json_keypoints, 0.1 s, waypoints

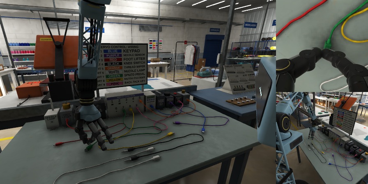R 731 152 45, -5 15 -99, -94 -33 0, 0, tips 0 -11 176, 30 112 166, 0 8 178, -30 112 166. Camera 196 412 451, 61 -73 -30, -77 -64 -1
{"arm": {"points": [737.3, 133.8, 163.2, 740.6, 155.1, 44.8, 721.8, 148.5, 44.7], "thumb": [0.0, -11.4, 175.9], "index": [30.3, 112.3, 166.5], "middle": [0.0, 8.1, 177.8], "ring": [-30.3, 112.4, 166.4]}}

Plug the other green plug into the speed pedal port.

{"arm": {"points": [736.7, 133.5, 159.3, 740.6, 154.9, 40.8, 721.1, 148.2, 40.7], "thumb": [0.0, -7.9, 174.7], "index": [30.3, 110.5, 167.5], "middle": [0.0, 3.3, 175.8], "ring": [-30.3, 110.6, 167.4]}}
